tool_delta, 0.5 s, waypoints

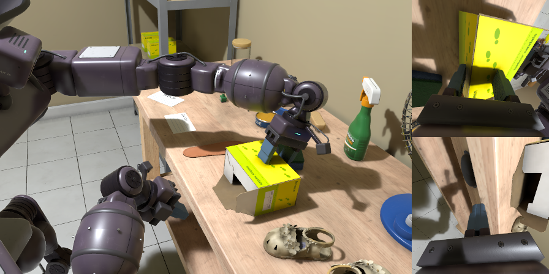R -44 607 643, 69 66 29, 62 -75 24, 0. L 182 506 727, -39 91 -15, -85 -41 -33, 53. Camera 594, 1 53 85, 100 -3 0

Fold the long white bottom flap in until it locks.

R500500500500500500501 L500550525500500500496
